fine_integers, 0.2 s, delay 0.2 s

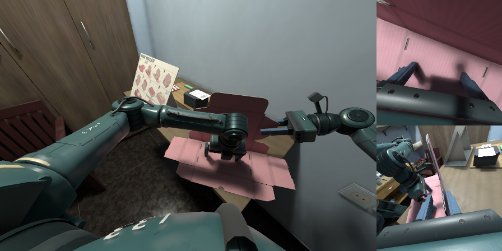R 498 -140 145, 2 93 -37, 100 -4 -5, 33. L 438 -21 17, 26 3 -97, 12 -99 0, 109. Base. Camera 109 24 440, 73 21 -65, 28 -96 0
49771,-14020,14518,-15341,-14185,-9897,3257,43848,-2088,1676,-30931,-1927,-4088,10939,0,0,0

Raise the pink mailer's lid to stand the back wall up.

51245,-13665,14264,-15014,-14466,-9891,25,43798,-2039,509,-31005,-1745,-3958,11000,6,-17,-3
